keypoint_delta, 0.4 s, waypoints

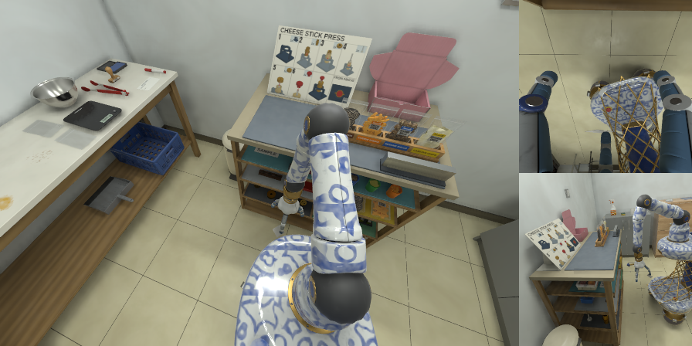R 120 876 368, -4 99 -12, 65 -7 -75, 142, tips 0 -82 147, 71 41 147, -62 37 148. Base. Camera 1437, 0 82 58, 100 0 0

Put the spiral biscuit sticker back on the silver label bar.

R505407497506495523511507515t500499500i500500500m500500500 B500500500
